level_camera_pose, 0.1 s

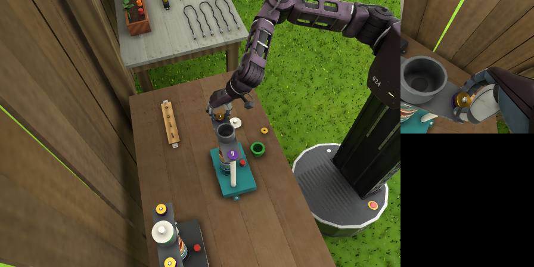R -15 803 596, 0 100 0, -100 0 2, 27, tips 15 20 104, 21 59 106, 6 60 106, -8 36 47, -18 35 43. Base. Camera 1099, -9 83 55, 99 10 0
R496701399500600500400500502027t500500500i500500500m500500500r500500500l500500500 B500500500

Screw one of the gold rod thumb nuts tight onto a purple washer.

R496697399500600500400500501043t499489499i500511499m500510499r500500501l500499503
